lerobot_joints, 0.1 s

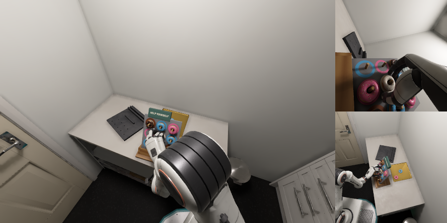R joints -82 36 136 61 -97 -12, 291 552 168, 77 38 -50, 1 79 61, 67, tips 21 20 177, 34 109 178, 9 108 178, -14 58 94, -30 56 84. Torso joints 578. Base. Head 42 45. Camera 0 214 848, 53 48 -70, 67 -74 0
{"j1.pos": -82.3, "j2.pos": 35.8, "j3.pos": 135.6, "j4.pos": 60.8, "j5.pos": -96.8, "j6.pos": -12.4, "grip.pos": 49, "thumb_x.pos": 21.5, "thumb_y.pos": 19.9, "thumb_z.pos": 177.1, "index_x.pos": 33.8, "index_y.pos": 108.7, "index_z.pos": 178.3, "middle_x.pos": 9.2, "middle_y.pos": 108.4, "middle_z.pos": 178.1, "ring_x.pos": -14.0, "ring_y.pos": 57.6, "ring_z.pos": 93.6, "little_x.pos": -30.1, "little_y.pos": 55.9, "little_z.pos": 84.4, "t1.pos": 578.4, "forward.pos": 0.0, "left.pos": 0.0, "turn_left.pos": 0.0, "pan.pos": 42.3, "tilt.pos": 44.5}

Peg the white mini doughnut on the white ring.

{"j1.pos": -85.1, "j2.pos": 33.4, "j3.pos": 137.7, "j4.pos": 63.6, "j5.pos": -97.1, "j6.pos": -12.7, "grip.pos": 49, "thumb_x.pos": 22.1, "thumb_y.pos": 21.0, "thumb_z.pos": 176.9, "index_x.pos": 33.7, "index_y.pos": 108.8, "index_z.pos": 178.2, "middle_x.pos": 9.2, "middle_y.pos": 108.5, "middle_z.pos": 178.1, "ring_x.pos": -14.0, "ring_y.pos": 57.5, "ring_z.pos": 92.9, "little_x.pos": -30.5, "little_y.pos": 56.0, "little_z.pos": 83.7, "t1.pos": 578.4, "forward.pos": 0.1, "left.pos": 0.0, "turn_left.pos": 0.0, "pan.pos": 42.3, "tilt.pos": 44.5}
